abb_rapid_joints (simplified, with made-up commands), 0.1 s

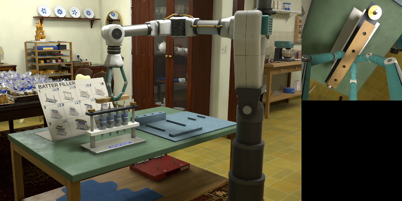R joints 93 15 -98 68 -87 84 76, 604 23 225, 3 -2 -100, -92 39 -4, 18, tips 0 -24 199, 7 9 197, -7 9 197. Torso joints 467. Base. Camera -200 1322 507, 42 -89 -19, -90 -43 0
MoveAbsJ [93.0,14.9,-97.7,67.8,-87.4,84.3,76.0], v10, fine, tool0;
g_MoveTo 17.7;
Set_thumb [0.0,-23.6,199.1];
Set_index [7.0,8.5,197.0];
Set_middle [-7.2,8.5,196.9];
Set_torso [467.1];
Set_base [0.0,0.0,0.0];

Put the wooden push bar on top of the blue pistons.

MoveAbsJ [92.3,14.8,-97.9,67.7,-87.8,83.8,76.0], v40, fine, tool0;
g_MoveTo 2.8;
Set_thumb [0.0,-12.2,195.7];
Set_index [2.3,1.5,194.5];
Set_middle [-2.5,1.5,194.4];
Set_base [-0.2,0.0,0.0];
